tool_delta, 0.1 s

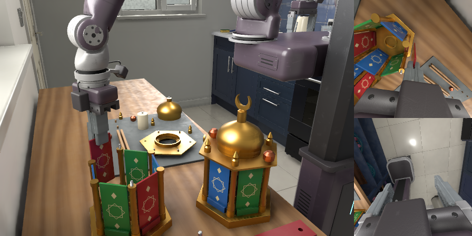R 506 135 1221, 0 100 0, 92 0 39, 94. L -171 286 568, 0 100 0, -76 0 65, 3. Base. Camera 464, 0 39 92, 100 0 0

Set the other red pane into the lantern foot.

R500500500 L503487507501501502498 B500500500
